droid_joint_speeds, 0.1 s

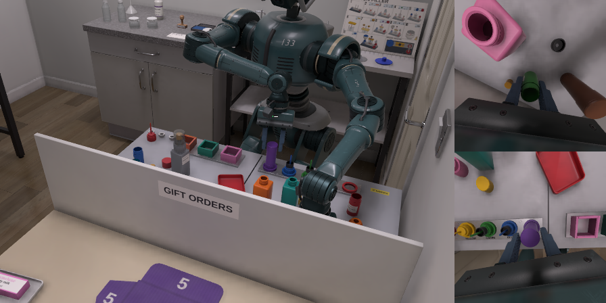R joints 97 -14 -97 95 -96 78 79, 313 174 93, 18 11 -98, 51 -86 0, 41. L joints 87 46 -100 40 -82 81 -145, 572 488 44, 0 0 -100, -65 76 0, 31. Torso joints 396. Base. Camera 1214 802 795, -61 -56 -56, -69 73 3

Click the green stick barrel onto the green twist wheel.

[0.01, 0.00, 0.02, 0.00, 0.01, 0.01, -0.01, 0.57, 0.34, 0.08, 0.02, 0.25, -0.07, 0.32, 0.17, 0.81, 0.001, 0.000, 0.000, 0.00]
